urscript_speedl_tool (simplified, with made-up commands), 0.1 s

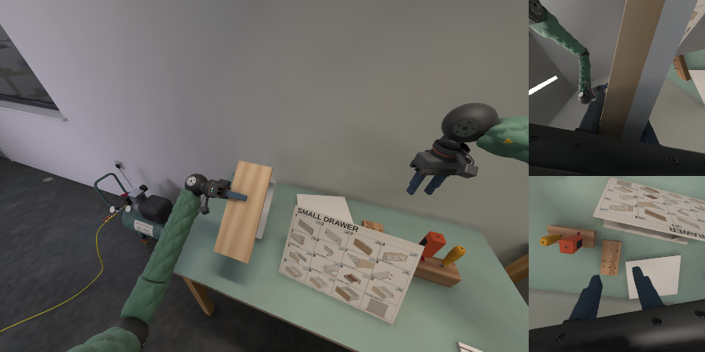R 466 380 409, 0 100 0, -100 0 0, 44. L -69 480 475, 94 1 -34, 23 73 64, 33. Base. Camera 802, 0 62 78, 100 0 0

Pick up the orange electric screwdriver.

right: speedl(in_tool([0.000, 0.000, 0.000, 0.00, 0.00, 0.00]), a=5)
right: rq_move(154)
left: speedl(in_tool([0.115, -0.006, -0.003, 0.01, 0.03, 0.68]), a=5)
left: rq_move(255)
set_base([0.000, 0.000, 0.00])
